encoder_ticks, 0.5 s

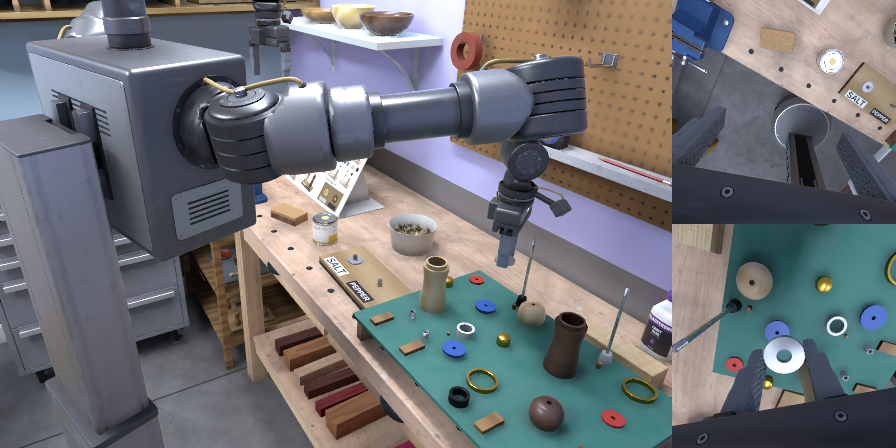R joints 102 47 -119 88 -70 9 27, 546 -425 212, 0 -1 -100, -98 -22 0, 38. L joints 136 26 -130 89 -75 40 144, 555 290 468, 0 0 -100, 0 -100 0, 110. Torso joints 920. Base. Camera -319 -783 725, 65 61 -45, 69 -72 1
3214,2588,689,3047,1248,2148,2358,38,3590,2340,564,3056,1200,2508,3684,110,920,0,0,2048

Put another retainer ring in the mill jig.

3218,2489,706,3161,1260,2132,2297,33,3591,2341,564,3056,1200,2508,3683,110,920,0,0,2048
